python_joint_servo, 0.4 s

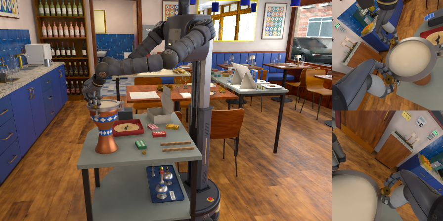R joints 44 12 -51 80 6 -89 69, 628 -95 297, 0 0 -100, 90 -43 0, 26, tips 16 27 124, 24 68 125, 7 68 126, -10 42 58, -22 41 53. L joints 64 18 -68 49 92 -59 -54, 662 83 297, 0 1 -100, -32 95 0, 25, tips 16 -27 124, 24 -68 125, 6 -67 125, -10 -43 56, -22 -42 51. Torso joints 930. Base. Camera 1028 1344 666, -51 -81 -30, -85 53 0
right.servo_j([0.772, 0.209, -0.889, 1.403, 0.097, -1.554, 1.206])
right.gripper.move(0.026)
right.move_thumb(0.016, 0.027, 0.124)
right.move_index(0.024, 0.068, 0.125)
right.move_middle(0.007, 0.068, 0.126)
right.move_ring(-0.010, 0.042, 0.058)
right.move_little(-0.022, 0.041, 0.053)
left.servo_j([1.120, 0.319, -1.187, 0.853, 1.607, -1.024, -0.945])
left.gripper.move(0.025)
left.move_thumb(0.016, -0.027, 0.124)
left.move_index(0.024, -0.068, 0.125)
left.move_middle(0.006, -0.067, 0.125)
left.move_ring(-0.010, -0.043, 0.056)
left.move_little(-0.022, -0.042, 0.051)
torso.move(0.930)
base.move(0.000, 0.000, 0.000)

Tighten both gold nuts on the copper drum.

right.servo_j([0.791, 0.392, -0.934, 1.481, 0.441, -1.204, 0.689])
right.gripper.move(0.030)
right.move_thumb(0.015, 0.024, 0.124)
right.move_index(0.024, 0.070, 0.125)
right.move_middle(0.007, 0.069, 0.126)
right.move_ring(-0.010, 0.042, 0.061)
right.move_little(-0.021, 0.039, 0.056)
left.servo_j([1.066, 0.433, -1.257, 1.204, 1.057, -0.843, 0.093])
left.gripper.move(0.029)
left.move_thumb(0.015, -0.024, 0.124)
left.move_index(0.024, -0.069, 0.125)
left.move_middle(0.006, -0.068, 0.124)
left.move_ring(-0.010, -0.042, 0.058)
left.move_little(-0.022, -0.041, 0.052)
